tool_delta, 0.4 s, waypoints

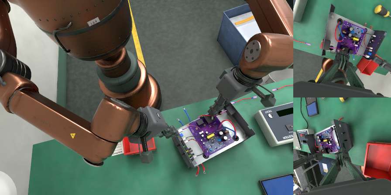R -9 572 142, 45 89 8, -81 45 -39, 0. L 138 590 218, -28 95 -14, -85 -31 -42, 0. Camera 713, -15 89 43, 99 17 0

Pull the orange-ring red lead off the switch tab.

R499499522500501500501 L502534506496499502501
